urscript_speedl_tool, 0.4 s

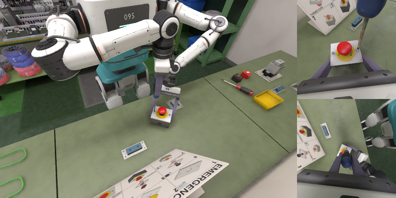R 51 404 403, -1 100 0, 1 0 100, 34. L 91 607 405, -16 81 -57, -96 0 27, 101. Base. Camera 638, 2 76 65, 100 -3 0

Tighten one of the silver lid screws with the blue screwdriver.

speedl(in_tool([-0.002, 0.000, 0.019, 0.00, -0.01, -0.07]), a=5) # right
rq_move(255) # right
speedl(in_tool([0.000, 0.000, 0.000, 0.00, 0.00, 0.00]), a=5) # left
rq_move(73) # left
set_base([0.000, 0.000, 0.000])
